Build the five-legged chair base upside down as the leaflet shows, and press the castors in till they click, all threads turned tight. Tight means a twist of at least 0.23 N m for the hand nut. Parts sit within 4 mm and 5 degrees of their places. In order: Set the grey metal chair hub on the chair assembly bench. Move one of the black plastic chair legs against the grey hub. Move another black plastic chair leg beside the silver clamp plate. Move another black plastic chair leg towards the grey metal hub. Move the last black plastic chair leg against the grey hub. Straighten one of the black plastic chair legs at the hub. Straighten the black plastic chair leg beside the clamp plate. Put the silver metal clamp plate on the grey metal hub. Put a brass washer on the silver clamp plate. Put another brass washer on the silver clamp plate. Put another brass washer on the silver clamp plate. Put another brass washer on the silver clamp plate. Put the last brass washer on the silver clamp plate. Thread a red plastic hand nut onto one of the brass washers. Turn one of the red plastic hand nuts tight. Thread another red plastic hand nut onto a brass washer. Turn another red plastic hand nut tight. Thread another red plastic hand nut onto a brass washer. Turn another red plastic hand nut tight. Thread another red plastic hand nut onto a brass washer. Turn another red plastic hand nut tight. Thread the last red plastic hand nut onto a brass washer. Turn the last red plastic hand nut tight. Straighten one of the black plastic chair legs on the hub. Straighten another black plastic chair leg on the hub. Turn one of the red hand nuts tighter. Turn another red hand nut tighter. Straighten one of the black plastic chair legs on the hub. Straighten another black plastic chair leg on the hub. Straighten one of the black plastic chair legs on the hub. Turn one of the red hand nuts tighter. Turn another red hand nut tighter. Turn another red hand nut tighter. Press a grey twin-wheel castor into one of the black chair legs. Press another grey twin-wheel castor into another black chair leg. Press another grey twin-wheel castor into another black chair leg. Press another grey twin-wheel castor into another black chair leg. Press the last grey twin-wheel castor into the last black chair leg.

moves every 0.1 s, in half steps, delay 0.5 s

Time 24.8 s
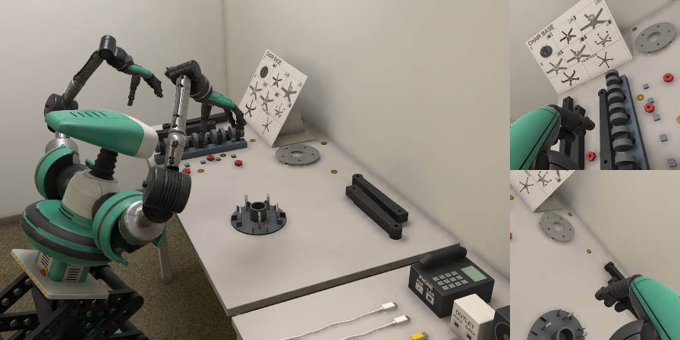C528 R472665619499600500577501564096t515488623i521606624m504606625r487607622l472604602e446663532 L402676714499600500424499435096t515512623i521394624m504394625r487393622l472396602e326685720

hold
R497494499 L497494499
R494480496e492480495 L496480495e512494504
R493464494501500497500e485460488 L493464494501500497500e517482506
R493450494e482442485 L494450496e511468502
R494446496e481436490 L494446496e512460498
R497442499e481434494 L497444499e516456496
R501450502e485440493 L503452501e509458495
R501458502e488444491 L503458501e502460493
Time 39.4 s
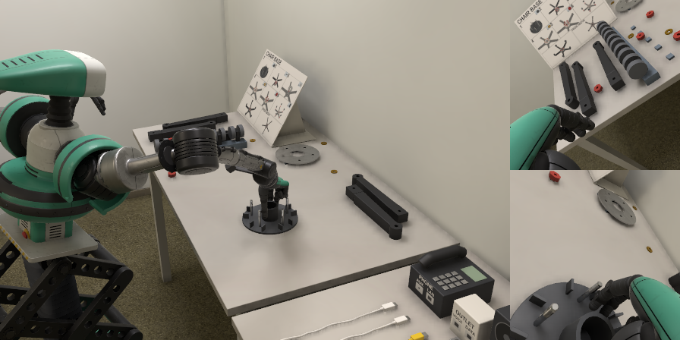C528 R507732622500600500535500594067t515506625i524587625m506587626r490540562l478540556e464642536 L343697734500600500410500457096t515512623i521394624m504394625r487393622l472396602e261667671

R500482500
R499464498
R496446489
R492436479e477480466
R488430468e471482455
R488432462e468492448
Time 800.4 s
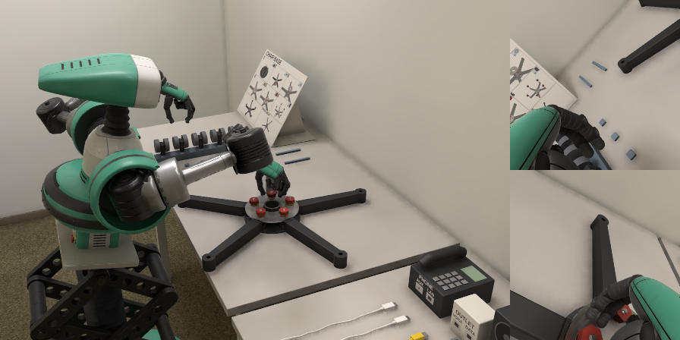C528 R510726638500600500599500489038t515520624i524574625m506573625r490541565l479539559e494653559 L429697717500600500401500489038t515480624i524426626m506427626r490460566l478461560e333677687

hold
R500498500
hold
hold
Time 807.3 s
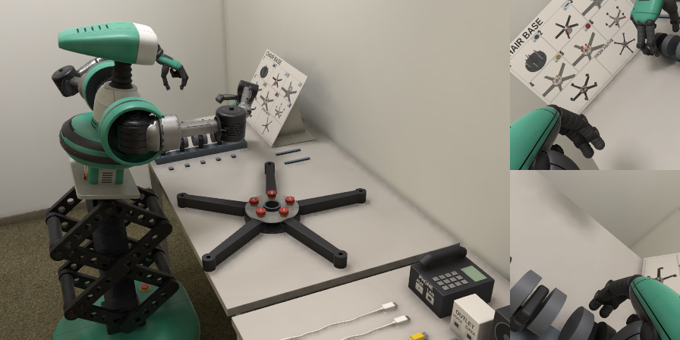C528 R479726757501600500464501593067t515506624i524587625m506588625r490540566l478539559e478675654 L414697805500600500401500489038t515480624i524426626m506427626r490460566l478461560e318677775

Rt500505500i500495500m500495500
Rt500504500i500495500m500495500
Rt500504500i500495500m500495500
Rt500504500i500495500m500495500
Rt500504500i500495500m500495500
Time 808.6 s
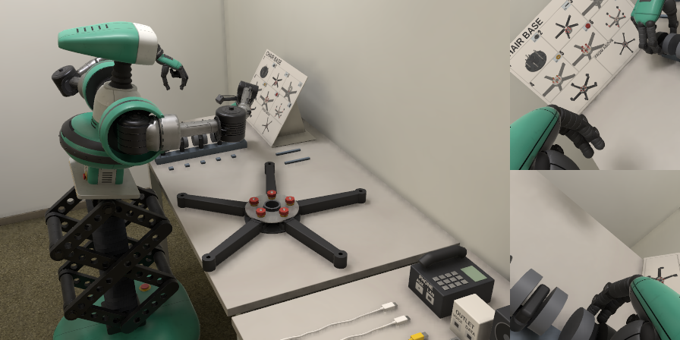C528 R479726757501600500464500593046t515518624i524578626m507578626r490540566l478539559e478675653 L414697805500600500401500489038t515480624i524426626m506427626r490460566l478461560e318677775

Rr500500497
Rt501519496i499490499r500500497l501501498
Rl501501498
Rr500500497l500500498
Rl500500498
Rr500501497l500500498
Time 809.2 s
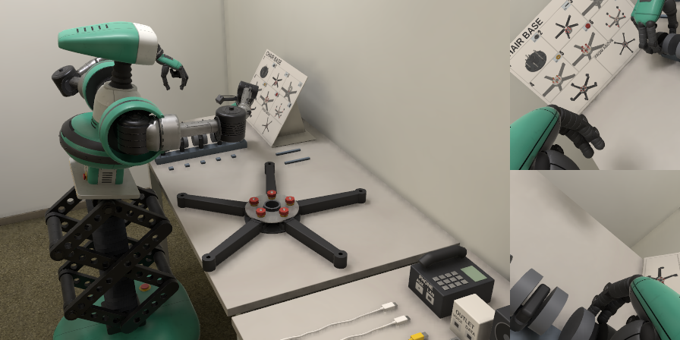C528 R479726757501600500464500593042t515521624i523577625m506577625r490540564l479539557e478675653 L414697805500600500401500489038t515480624i524426626m506427626r490460566l478461560e318677775

hold
Rr500501498l500501498
hold
R500494500
R500482500r500501499l500501499
R498472501
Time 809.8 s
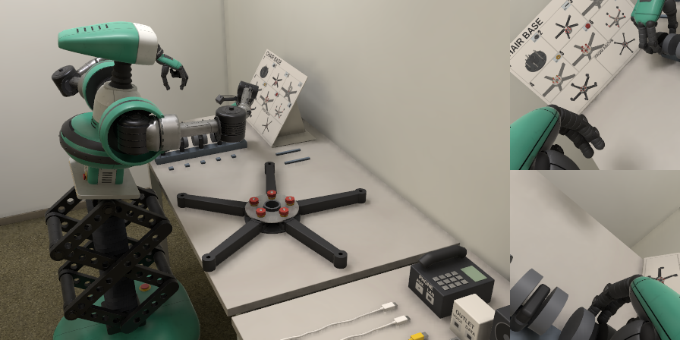C528 R479726757501600500464500593041t515521624i523577625m506577625r490541558l479540553e478675653 L414697805500600500401500489038t515480624i524426626m506427626r490460566l478461560e318677775

R498468501
R500460500
R500444500
R500436500
R499440498e500466500
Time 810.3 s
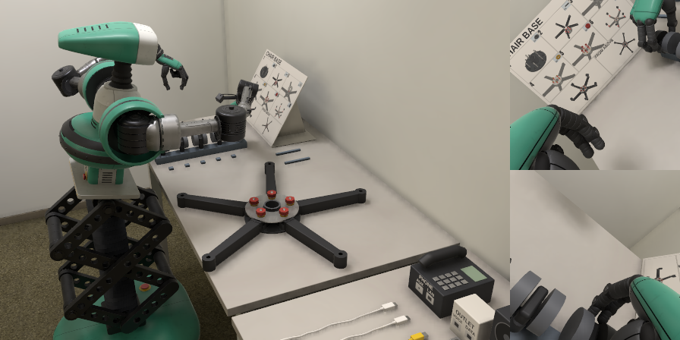C528 R479724757501600500464500593041t515521624i523576625m506577625r490542557l478541551e478674653 L414697805500600500401500489038t515480624i524426626m506427626r490460566l478461560e318677775

R501458497
R501480497t500519496m500490498r499501499
hold
hold
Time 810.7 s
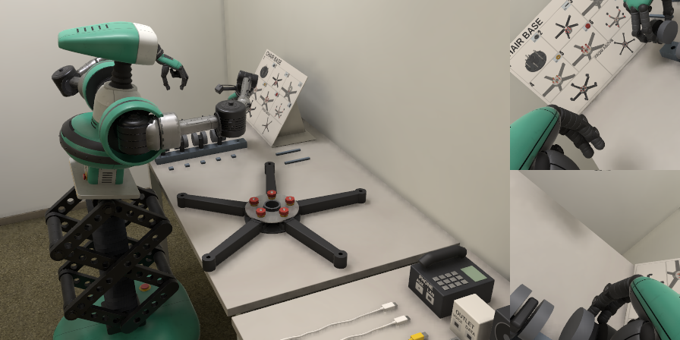C528 R479716758501600500464500593041t515521624i523576625m506577625r490542556l478542551e478671653 L414697805500600500401500489038t515480624i524426626m506427626r490460566l478461560e318677775

R518498480500510500500
R541498460500518500500
R562498437501526502500
R570500425501532502500e525492418
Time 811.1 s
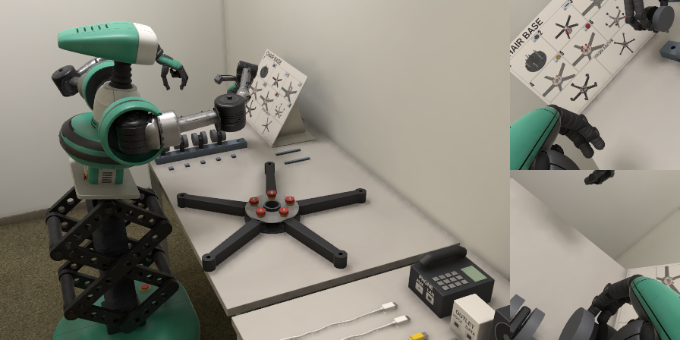C528 R479708757500600500464500593041t514521624i523576625m506577625r490543556l478542551e478666654 L414697805500600500401500489038t515480624i524426626m506427626r490460566l478461560e318677775

R577500420500534500500e521488413
R577498420500534500500e515490418
R579500420500536500500e510494422
R579496420500536500500e505492426
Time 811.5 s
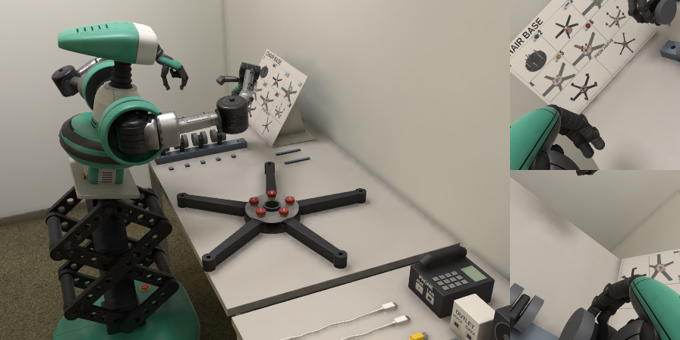C528 R483707753501600500470500595041t513521624i523576625m506578625r490543556l478542551e480666649 L414697805500600500401500489038t515480624i524426626m506427626r490460566l478461560e318677775

R578498418501534502500e501494434
R579500420501534502500t503519495i500491498e497494435
R579498420500534500500
R577500420500534500500
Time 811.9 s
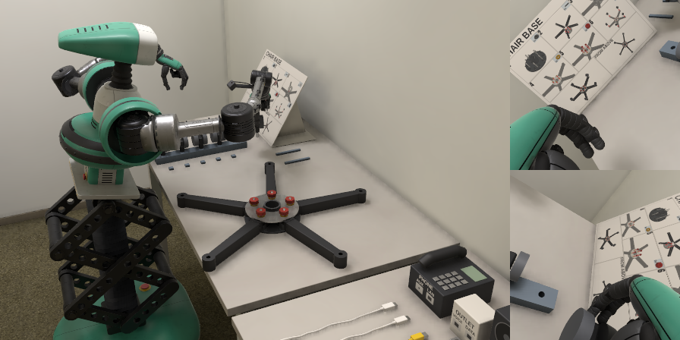C528 R500708735500600501497499600041t513521624i523576625m506578625r490543556l478542551e484664631 L414697805500600500401500489038t515480624i524426626m506427626r490460566l478461560e318677774

R579498420500536500500
R579500420500536500500
R579498420500534500500e490492461
R577498420500534500500
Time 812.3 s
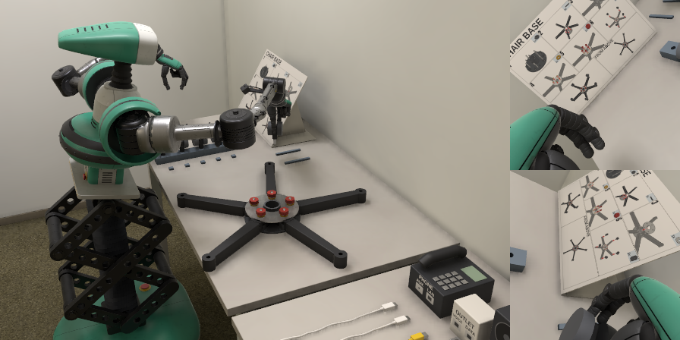C528 R517708718499600502523498597041t514521624i523576625m506577625r490543556l478542551e485663616 L414697805500600500401500489038t515480624i524426626m506427626r490460566l478461560e318677775

R577498420500536500500
R577500420500536500500
R579500420500534500500
R579500420500534500500e497494491
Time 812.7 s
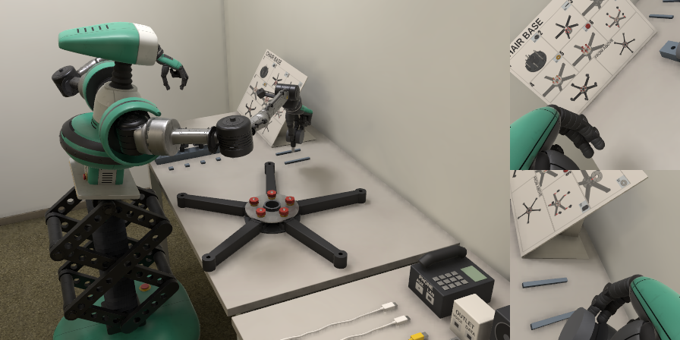C528 R533708700500600502547498588041t514521624i523576625m506577625r490543556l478542551e483663605 L414697805500600500401500489038t515480624i524426626m506427626r490460566l478461560e318677775

R579500420499536498500
R577498420499536498500
R577500420500536500500
R579500420500534500500
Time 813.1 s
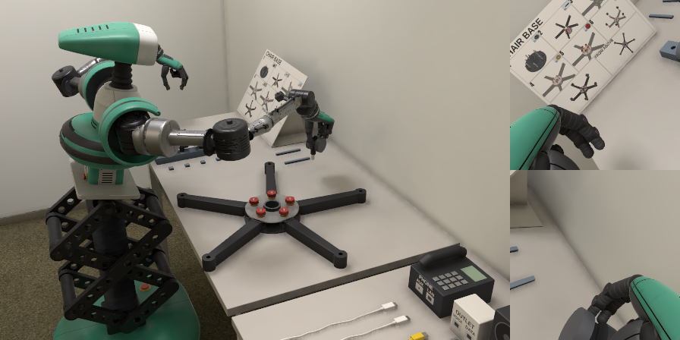C528 R550707683500600503568498573041t514521624i523576625m506577625r490543556l478542551e481663599 L414697805500600500401500489038t515480624i524426626m506427626r490460566l478461560e318677775

R576502423499534498500
R572506429499532498500e506498528
R553516446499524498500
R534522466499516498500
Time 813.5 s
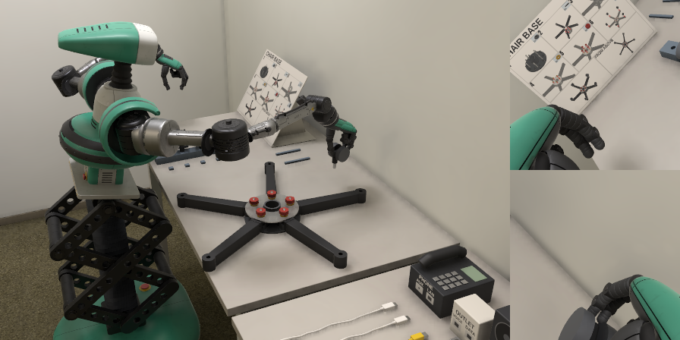C528 R566708666501600503584498553041t514521624i524576625m506577625r490543556l478542551e480663597 L414697805500600500401500489038t515480624i524426626m506427626r490460566l478461560e318677775

R516520486
hold
R500498500
hold
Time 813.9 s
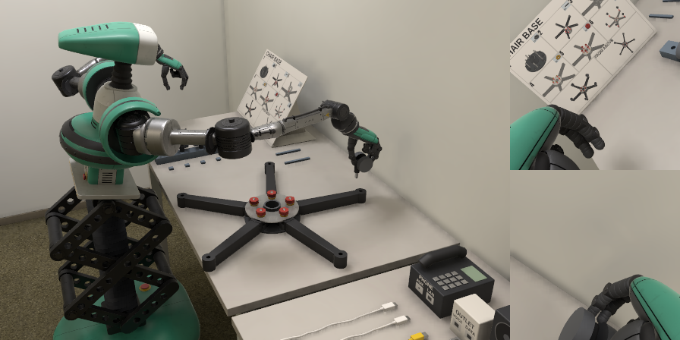C528 R581709650502600503595498532041t514521624i523576625m506577625r490543556l478542551e482663602 L414697805500600500401500489038t515480624i524426626m506427626r490460566l478461560e318677775

R497500499
R493512498499502498500
R488524496497502497500
R489526498
R495520498
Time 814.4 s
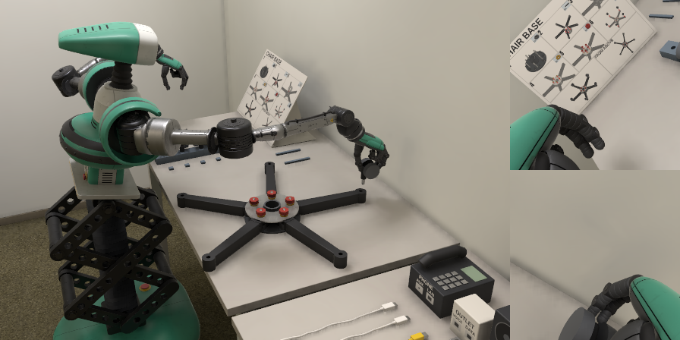C528 R584712647502600502596497527041t514521624i524576625m506577625r490543556l478542551e483665605 L414697805500600500401500489038t515480624i524426626m506427626r490460566l478461560e318677775

R498514501
R500512500
R500510500
R500510500
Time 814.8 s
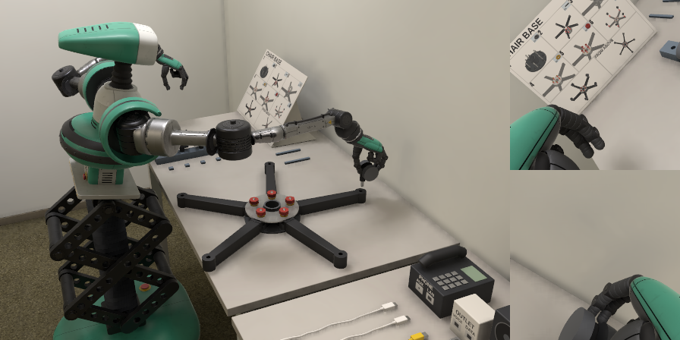C528 R584713646503600502596497527041t514521624i524576625m506577625r490543556l478542551e482665602 L414697805500600500401500489038t515480624i524426626m506427626r490460566l478461560e318677775

hold
hold
hold
R499502498t503524494i499488498m499487496
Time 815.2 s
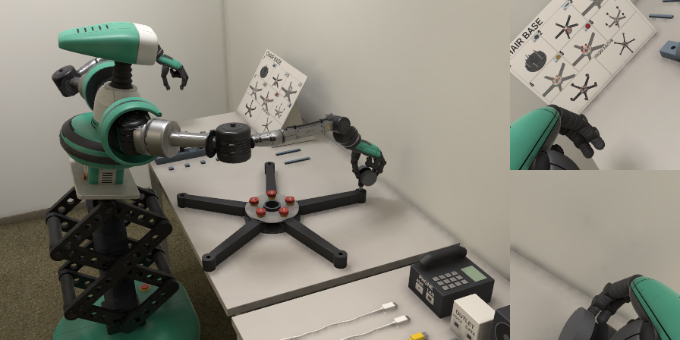C528 R583718646504600501596496527041t514521624i524576625m506577625r490543556l478542551e482667601 L414697805500600500401500489038t515480624i524426626m506427626r490460566l478461560e318677775

R499508498t505537487i498481496m499480494r500500501l500500501
R499512498t505543482i498477494m499477492
R500510500t505544481i498476494m499476491
R500510500i499477494r500500499l501500500
R500512500
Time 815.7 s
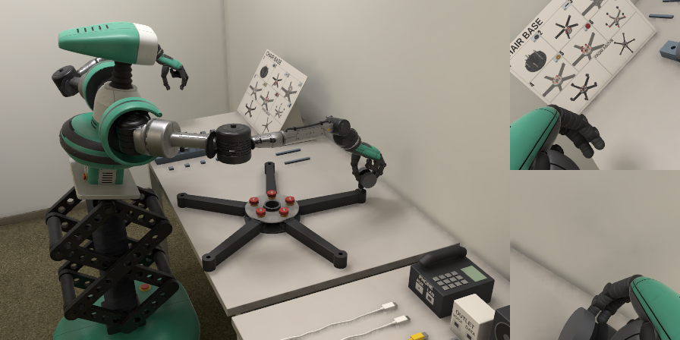C528 R583720646504600501596496527041t514521624i524576625m506577625r490543556l478542551e482667601 L414697805500600500401500489038t515480624i524426626m506427626r490460566l478461560e318677775

R500514500i500483495m499475491
R498520501
R500526500
R500532500
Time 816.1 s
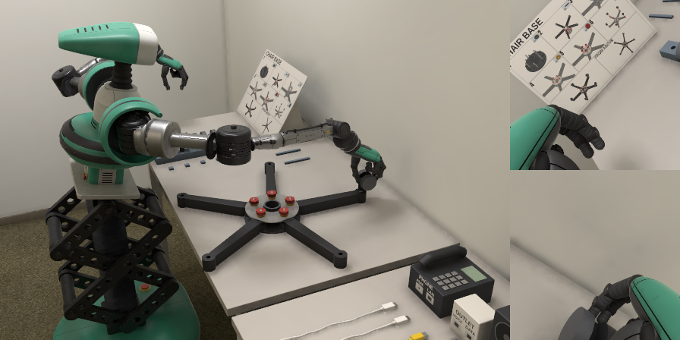C528 R583722646504600501596496527039t515522624i522575625m506577625r490543557l478542552e482668601 L414697805500600500401500489038t515480624i524426626m506427626r490460566l478461560e318677775

R500532500
R500532500i499480494
hold
R500530500499500503500
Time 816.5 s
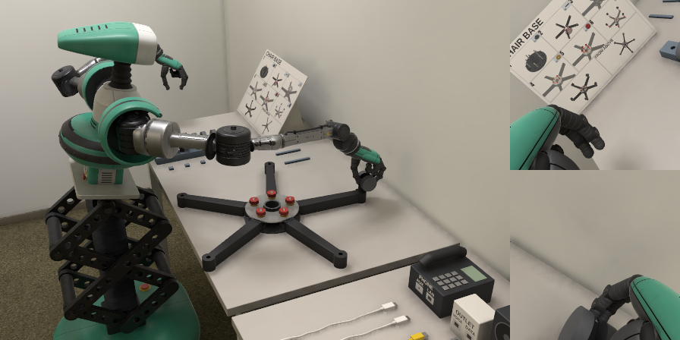C528 R583723646504600501596496527037t516523624i522571625m506578625r490543556l478542551e482669602 L414697805500600500401500489038t515480624i524426626m506427626r490460566l478461560e318677775

hold
hold
R502516499
R502504499
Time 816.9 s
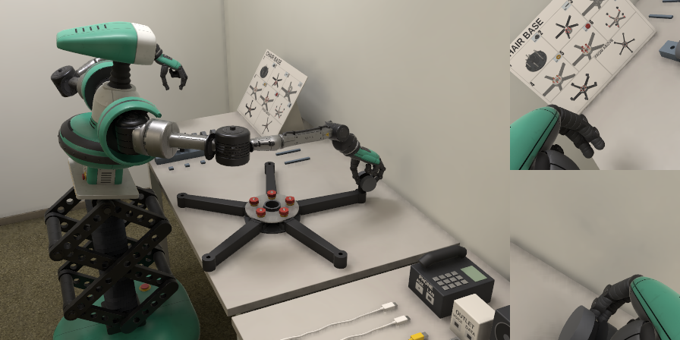C528 R583723646505600501596495527037t516523624i522572624m506578625r490543556l478542551e482670602 L413697805500600500401500489038t515480624i524426626m506427626r490460566l478461560e318677775

R502496499
R500492500
R500488500
R500486500
hold
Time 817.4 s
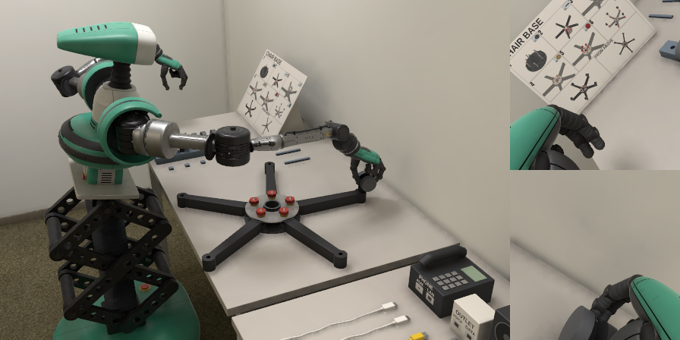C528 R583723646504600501596496527037t515523624i522571624m506578625r490543556l478542551e482670602 L414697805500600500401500489038t515480624i524426626m506427626r490460566l478461560e318677775

hold
Rt504543481m499476492
hold
hold
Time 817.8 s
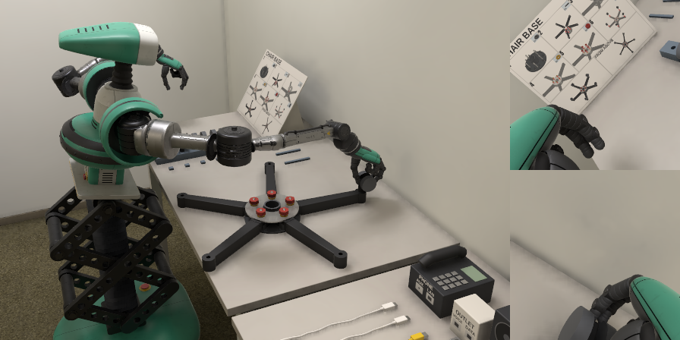C528 R583723646503600501596497527037t516523624i522571624m506578625r490543556l478542551e482669601 L414697805500600500401500489038t515480624i524426626m506427626r490460566l478461560e318677775

R500494500t502524493i500490498m500487497e501492502
R500498500t500499500i500499500m500499500
R500500500i500501500m500501500
Rt500499500i500502500m499501500
R498500501t500499500i500502500m499502500
Ri500503500m500503500
Rt499490499i501511500m500508499r500500503l500498502
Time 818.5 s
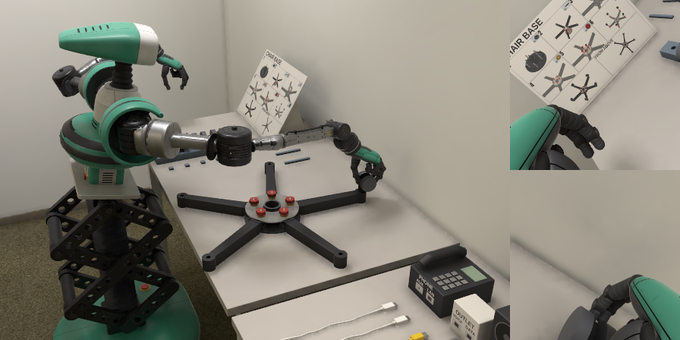C528 R583723646503600501596497527037t516522624i522571625m506578625r490543556l478542551e482668601 L414697805500600500401500489038t515480624i524426626m506427626r490460566l478461560e318677775

R498498501t499486500i502519500m500512500r500499504l501498503
R498482501t499489500i502517500m500508500r500498507l501498506
R499464498i501505500m500502500
R501444497499500503500i500497500m500498499r500501503l500500503
R499436498m500497499r500500502l500500502
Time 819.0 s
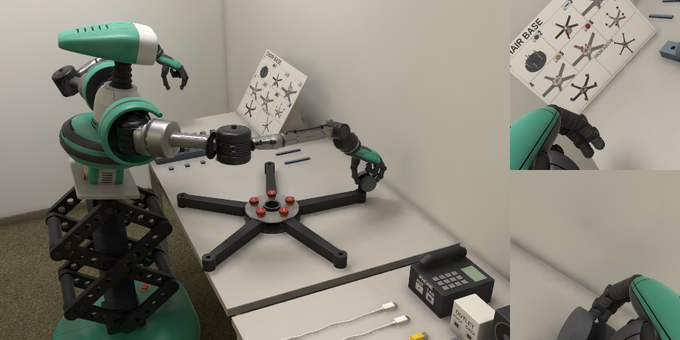C528 R583723646504600501596496526043t516519624i522573625m506580626r490543556l478542551e482668601 L414697805500600500401500489038t515480624i524426626m506427626r490460566l478461560e318677775

R501436502500500504500m500498500r500500502l500500502
R500450500
R500470500499500503500r500499501
hold
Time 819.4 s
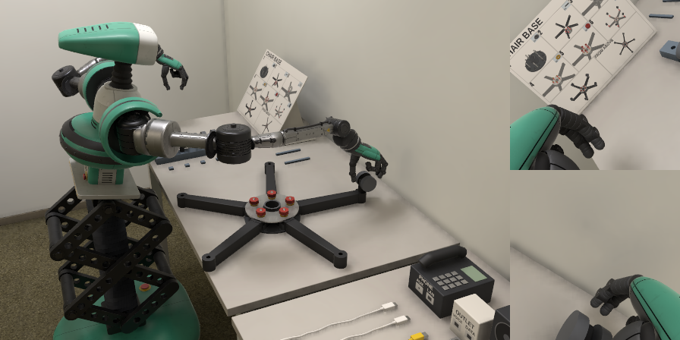C528 R583719646504600501596496527070t515506624i524592625m506591626r490541563l479539557e482667601 L414697805500600500401500489038t515480624i524426626m506427626r490460566l478461560e318677775

hold
hold
hold
B495506500
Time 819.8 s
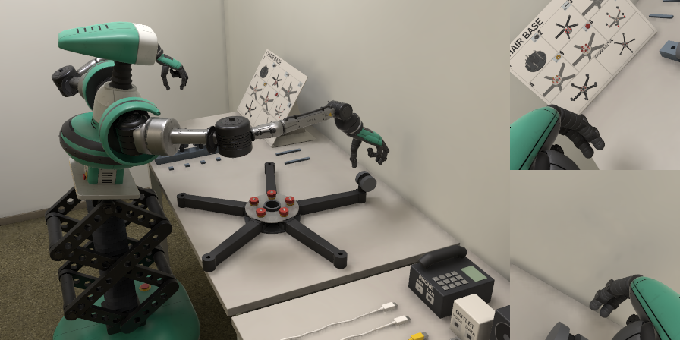C528 R583708646501600501596499527067t515506624i523588625m506588625r490541565l479539559e482663603 L414697805500600500401500489038t515480624i524426626m506427626r490460566l478461560e318677775

B488516500
B482525500
B480528500
B481525500
B487517500
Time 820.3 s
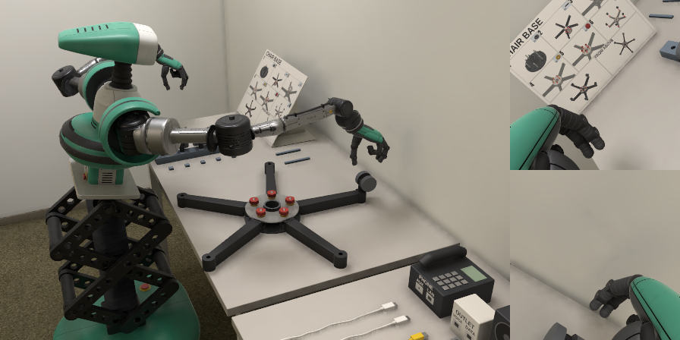C528 R583706646501600500596499527067t515506624i523588625m506588625r490540566l478539559e482662604 L414697805500600500401500489038t515480624i524426626m506427626r490460566l478461560e318677775

hold
hold
hold
hold
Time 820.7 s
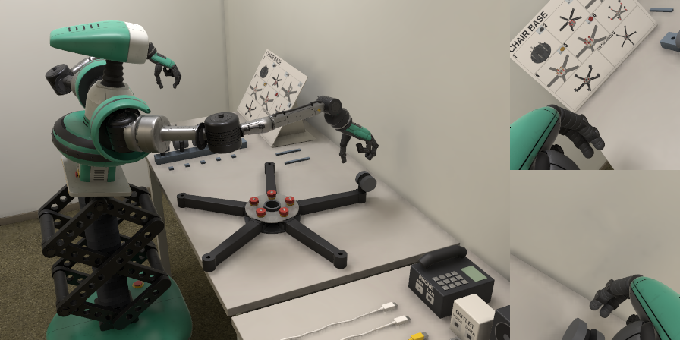C528 R573705652501600500596499527067t515506624i523588625m506588625r490540566l478539559e473662610 L405697811500600500401500489038t515480624i524426626m506427626r490460566l478461560e309677780

hold
R475498520500490500500
R456504537500480500500
R436504553500472500500
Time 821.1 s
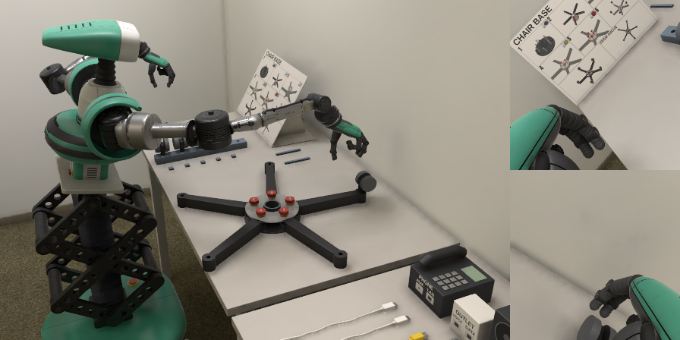C528 R568705655501600500596499527067t515506624i523588625m506588625r490540566l478539559e469662612 L400697814500600500401500489038t515480624i524426626m506427626r490460566l478461560e304677783

R422502565500466500500
R412502575500462500500e489498470
R411502576500462500500
R411504576500462500500
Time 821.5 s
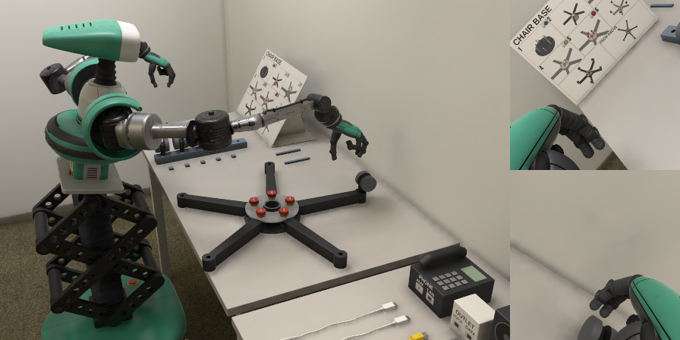C528 R567705656501600500596499529067t515506624i523588625m506588625r490540566l478539559e468662611 L400697814500600500401500489038t515480624i524426626m506427626r490460566l478461560e304677783

R412506575501462502500
R413504577501460502500
R413504577501460502500e503500508
R411504576501462502500e505498513
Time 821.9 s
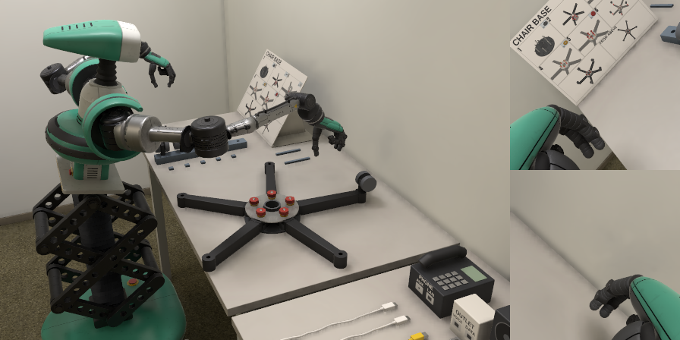C528 R554707667501600500588499547067t515506624i523588625m506588625r490540566l479539559e466663603 L400697814500600500401500489038t515480624i524426626m506427626r490460566l478461560e304677783

R412504575501462502500e507500519
R412506575500462500500e508502523
R412506575500462500500
R412504575501462502500
